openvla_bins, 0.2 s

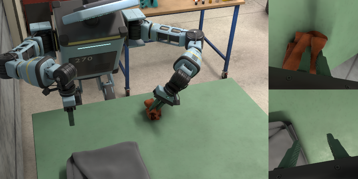R -262 119 1415, 2 86 51, -24 -49 84, 61. L 92 96 1650, -58 70 43, -81 -42 -40, 12. Base. Camera 1091, 0 -81 -59

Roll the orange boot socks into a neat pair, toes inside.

128 128 128 128 128 128 141 131 128 128 126 116 146 20 128 128 128
